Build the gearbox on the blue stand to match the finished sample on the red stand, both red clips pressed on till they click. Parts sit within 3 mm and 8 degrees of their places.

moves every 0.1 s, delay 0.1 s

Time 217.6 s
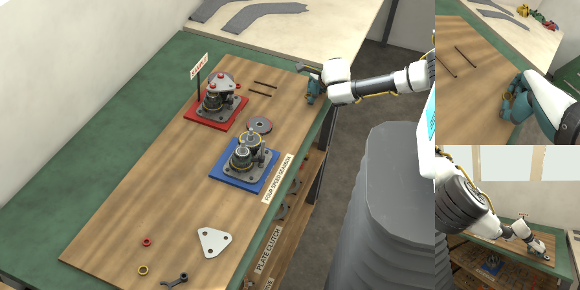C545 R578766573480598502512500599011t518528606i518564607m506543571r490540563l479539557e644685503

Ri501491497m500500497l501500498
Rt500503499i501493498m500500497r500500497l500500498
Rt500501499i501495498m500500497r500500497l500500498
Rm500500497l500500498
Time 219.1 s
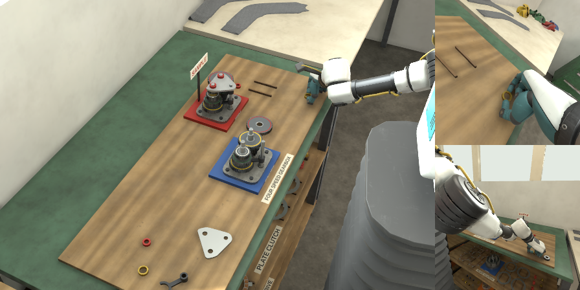C545 R578766573480598502512500599011t518528606i518564608m506544564r490542557l478541552e644685503

Rt500502499i501494498
Rm500500499l500501499
Ri501494497r500501499
Rt500504498i501492496
Rm500501499
hold
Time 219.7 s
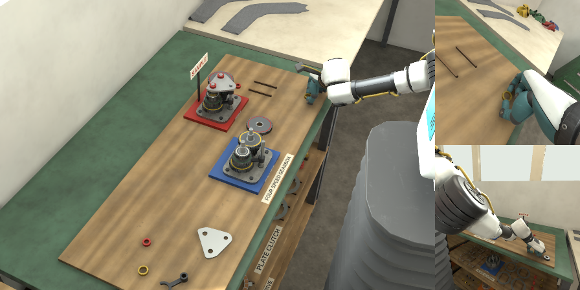C545 R578766573480598502512500599011t518528606i518564608m506544563r490543556l478542552e644685503

Rt500505498
Rt500506497i502491495l500500499
Ri502490495
hold
Rt499502498i501493497r500500499
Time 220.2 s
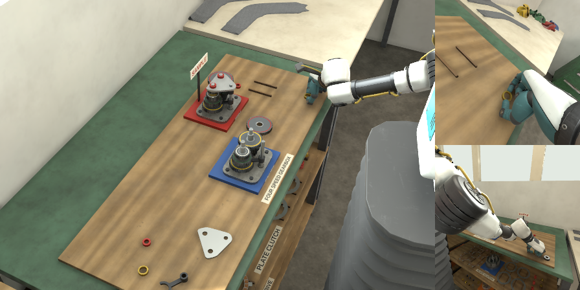C545 R578766573480598502512500599011t518529606i518564608m506545563r490543556l478542551e644685503

Rt499501499i501495498
Rm500499501r500500501l501500501
hold
hold
R500496499
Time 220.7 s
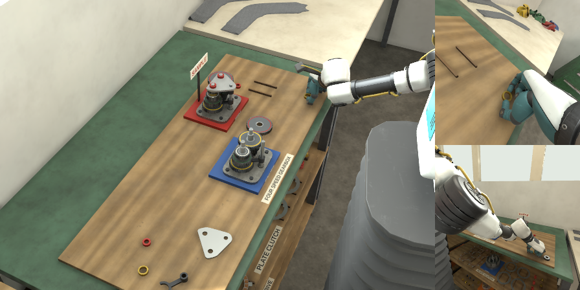C545 R578766573480598502512500599011t517528606i518564608m506544564r490543557l478542551e644685503

R500491499
R500484500
R499477499500499500500
R495469494500496500500
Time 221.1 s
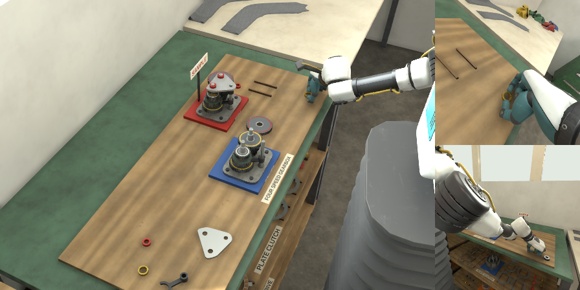C545 R578762573480598502512500599011t517528606i518563608m506544564r490543557l478542552e647681506

R489464486500492500500
R479467472500486500500t500502499i501494498m500500501
R470472460499479500500t500503498i501494497m500501500
R465476453499475500500t500504498i501493497r500500499
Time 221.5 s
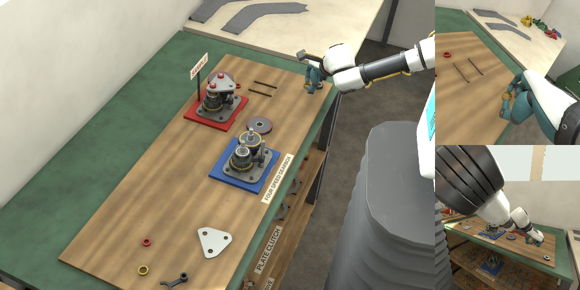C545 R572750565479598500497500600011t517528607i518563608m506544564r490543557l478542552e653669513

R463477452500474500500t500505498i501492496m500500499
R463479452500474500500t500505497i501491495
R463480452500474500500t500506497i501490495l500500499
R463482451499474500500
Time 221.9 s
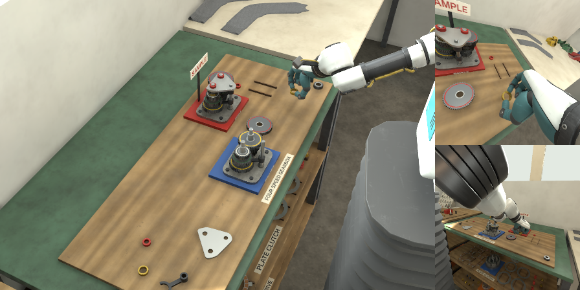C545 R557741546481598492462500592011t517528607i518563608m506545563r490543556l478542551e652671512

R463484451499474500500
R462486451499474500500t500505497i502492496
R463488452500474500500t500504497
R462490450500473500500t500503498i501493497
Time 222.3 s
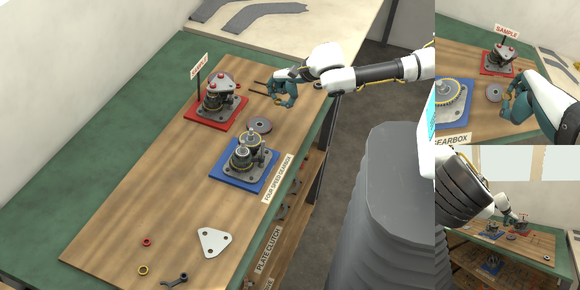C545 R543735526485598485432501573011t517528607i518563608m506545563r490543556l478542551e646686502

R463492451500473500500t500504497i501492496
R468496458500477500500t500505497
R474500467500482500500t500506497i502491495
R483503478500488500500i502490495
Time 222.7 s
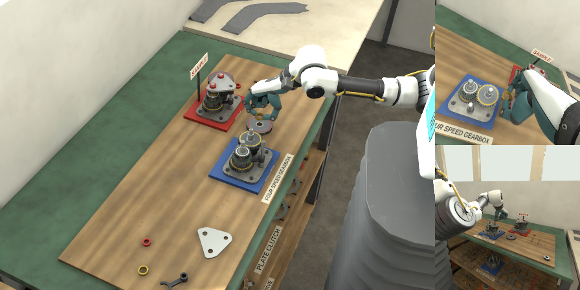C545 R529733508491598481411500545011t518528607i518563608m506545563r490543556l478542551e631699487

R490503486500492500500
R496502493
hold
hold
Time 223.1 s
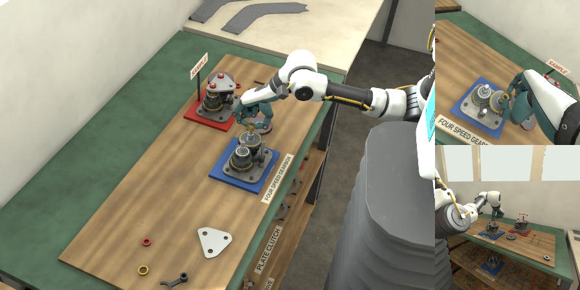C545 R525735503493598481407501536011t518528607i518563608m506545563r490543556l478542551e628701484

hold
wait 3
R499500499500500497500
R499502499501500494500
R499504499
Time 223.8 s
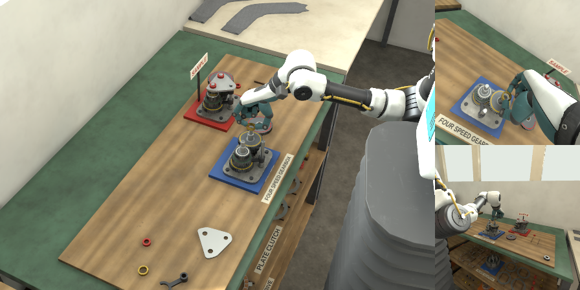C545 R525735503496598481407504536011t518528607i518563608m506545563r490543556l478542551e625702483

R499507499
R500508499
R500508499
R500508499
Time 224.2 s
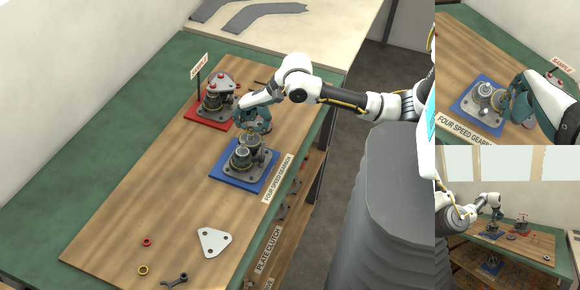C545 R525738503498598481407505536011t518528607i518563608m506545563r490543556l478542551e625703481

R500508499
R499507499
R500509499
R499510499t499505497i501492496
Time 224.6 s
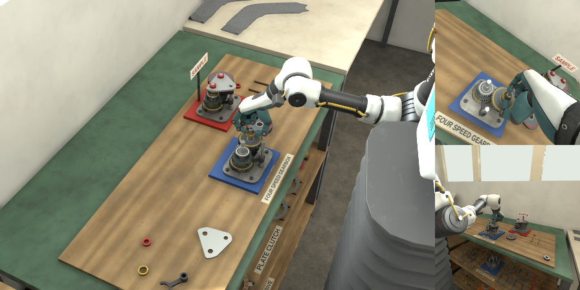C545 R525742503498598481407505536011t518528607i518563608m506545563r490543556l478542551e625703480

R499509499t499502498i501494497m500500499
R499505499t499501498i501495497m501500500
Rt499502498m500500501l501500501
Rm500500501
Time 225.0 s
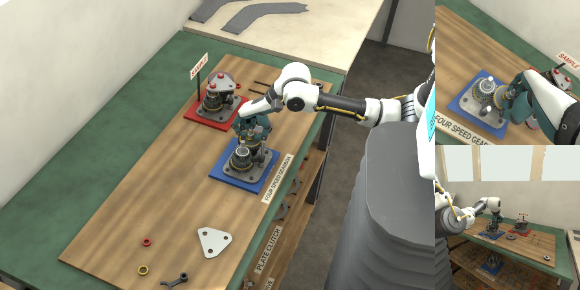C545 R525745503498598481407505536011t517528607i518563608m507545563r490543556l478542551e624704479

hold
Ri501495498
Rt500501499i501497499
Rt500500499i500499500
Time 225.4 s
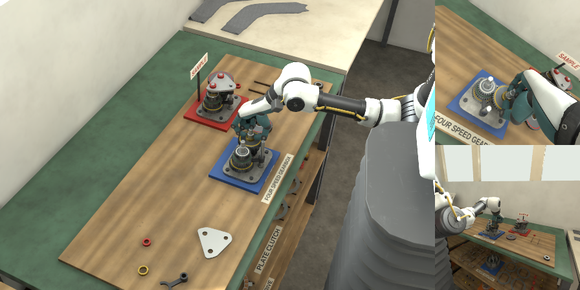C545 R525745503498598481407505536011t517528607i518563608m506545564r490543556l478542551e624704479

Rt500498500i500502500
Rt499495500i499504500
Rt499493501i499508499m500499503r500499502l500499501
R500499499t499496500i499506500m500499506r500500504l500498504
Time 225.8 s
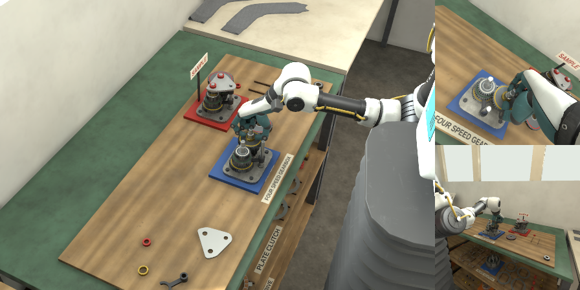C545 R525745503498598481407505536018t517523607i517568608m506544564r490543557l478541552e624704479

Rt500499500m500499507r500499504l500499503
Rm500500506l501499506
R500494499t501501500m500500504r500497504
R500487499m500500503r500498504
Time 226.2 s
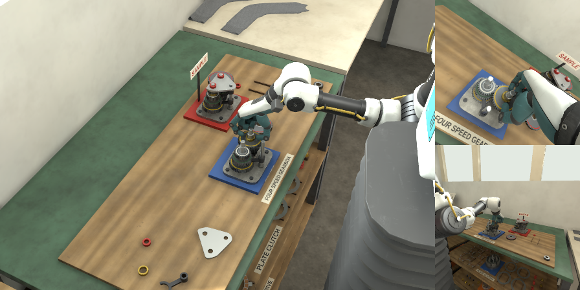C545 R525744503498598481407505536021t517522607i517571608m506543572r490541562l479539558e625704479

R499476499t500501500
R498464498r500500502l500500501
R486463490500497500500r500500502
R467476477500493500500
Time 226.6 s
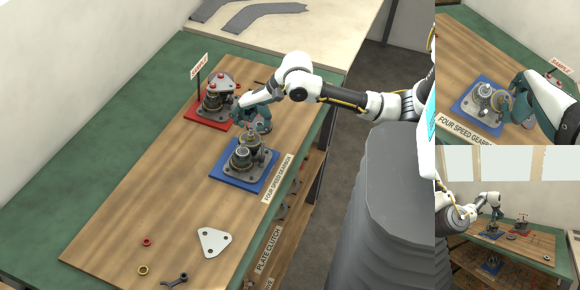C545 R523733502498598481407505535020t517523607i517571608m506543574r490540565l479539559e622703482

R452491466499490501500
R446501462499489501500
R447510462500488501500
R449518464500489501500
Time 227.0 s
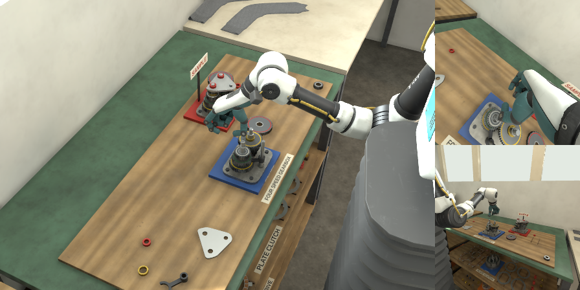C545 R503732488500598480402504521020t517523607i517571608m506543574r490540566l479539560e598705465

R452525465500489502500
R454528467500490502500
R455530467500490502500
R455531468500491502500
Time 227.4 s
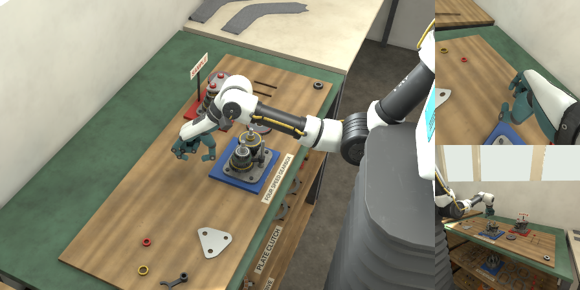C545 R483744475502598479400503505020t517523607i517571608m506543574r490540566l479539560e580699456

R460529471500492502500
R467524476500493502500
R479516484500496502500
R491507493
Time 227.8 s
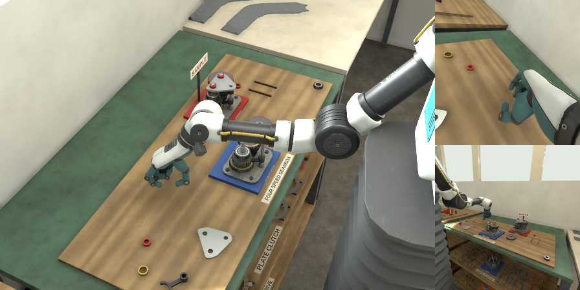C545 R469754465502598479400501495020t517523607i517571608m506543574r490540566l479539560e566690454

R499502499500500501500
hold
hold
hold
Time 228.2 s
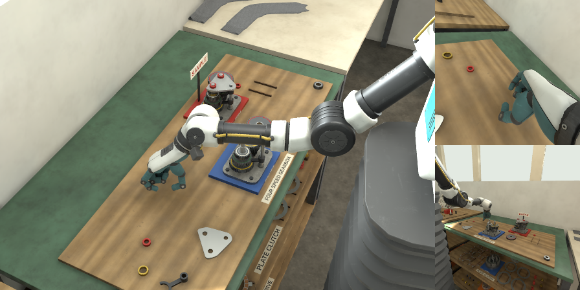C545 R468755465501598479400500495020t517523607i517571608m506543574r490540566l479539560e565690454

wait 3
R502499500
hold
R501498499
hold
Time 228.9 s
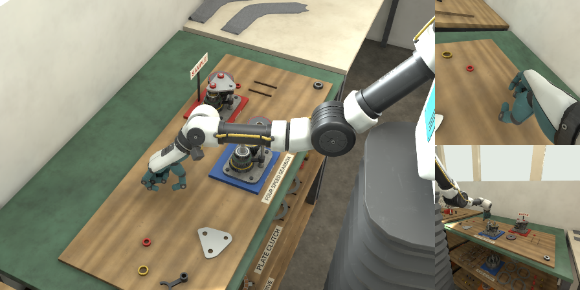C545 R468755465501598479400500495020t517523607i517571608m506543574r490540566l479539560e566690454

hold
B500500508
B500500523
B500500540
B500500554
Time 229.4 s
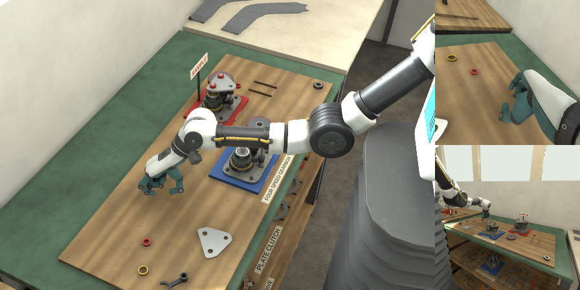C545 R465755456503598479401500489020t517523607i517571608m506543574r490540566l479539560e563690452

B500500564
B500500569
B500500568
B500500561
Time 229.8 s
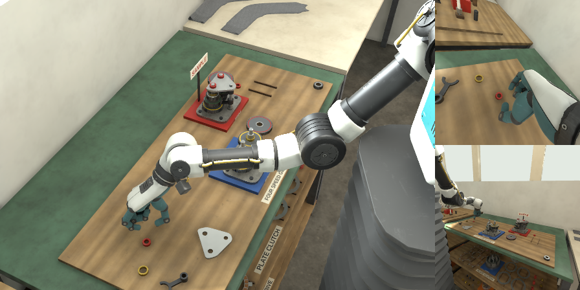C545 R458755428507598480405500470020t517523607i517571608m506543574r490540566l479539560e555690442

B500500549
B500500534
B500500516
hold
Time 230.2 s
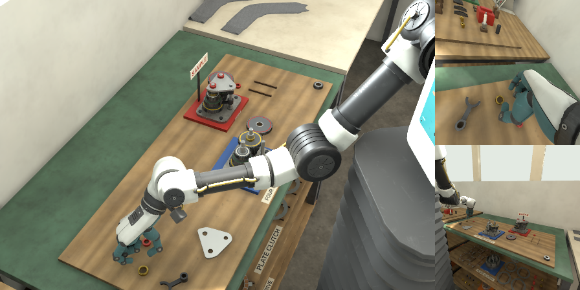C545 R457755412509598481408501460020t517523607i517571608m506543574r490540566l479539560e552690436

hold
hold
hold
hold
R502504498
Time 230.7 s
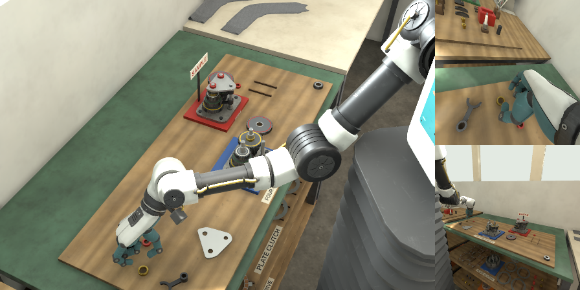C545 R457755412509598481408500460020t517523607i517571608m506543574r490540566l479539560e552690436

R502509498
R502508498
hold
hold
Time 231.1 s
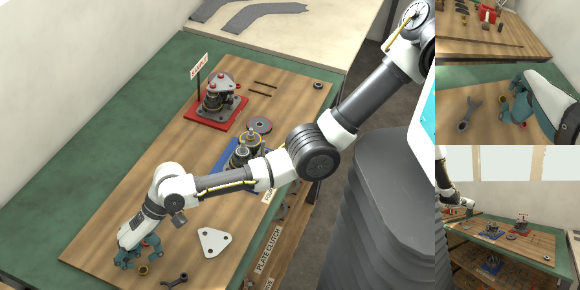C545 R458758411509598481408500460020t517523607i517571608m506543574r490540566l479539560e551690436

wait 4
R501497498
hold
hold
hold
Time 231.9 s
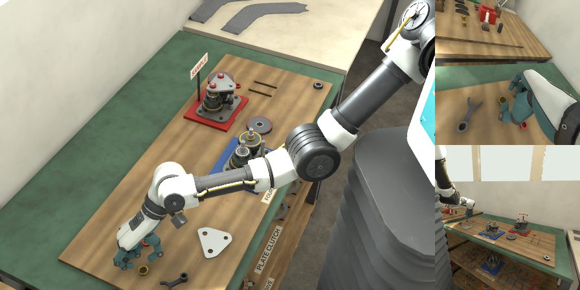C545 R458758411509598481408500460020t517523607i517571608m506543574r490540566l479539560e552690436

R501503499500500501500
R501509498
R501513498
R500514499
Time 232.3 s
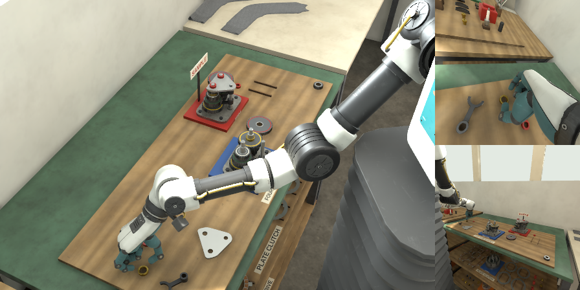C545 R457761411508598481408500460020t517523607i517571608m506543574r490540566l479539560e550689436

R501513500
R501510500
R501506500
R501503499
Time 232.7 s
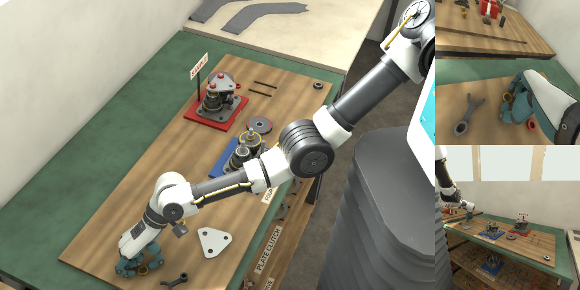C545 R457766411508598481408500460020t517523607i517571608m506543574r490540566l479539560e548686436

hold
hold
hold
Rt501511500i501489500
Rt500502499i500498499
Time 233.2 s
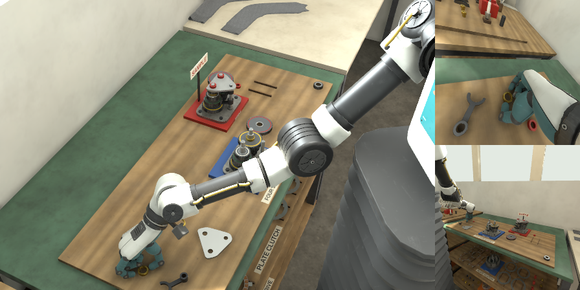C545 R457766411508598481408500460020t517523607i517571608m506543574r490540566l479539560e547686436

Rt501506498i501496498m500500498r500501498l500500498
Rt501507497i501494497m500500497r500500497
Rt501508498m500500497r500500497l501500497
Rm500500497r500500497
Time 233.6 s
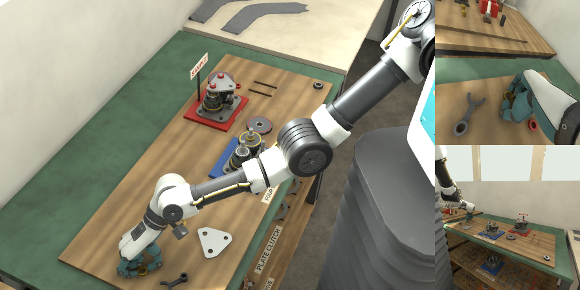C545 R457767411508598481408500460011t518529605i518565607m506543572r490540564l478539558e547686436

Rm500500497r500500497l501501498
Rt500503499i501496499m500500497r500500497l500500498
Rt500502499i501497499m500500497r500500497l500500498
Rm500500497l500500498
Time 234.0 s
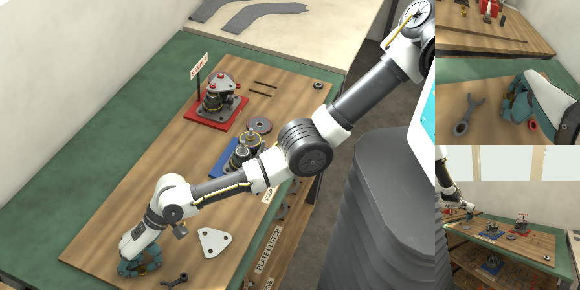C545 R457766411508598481408500460010t517529606i518565607m506543568r490540560l479540555e547686436

Ri500497499m500500497r500501498l500501498
Rm500501498
hold
Rr499501499
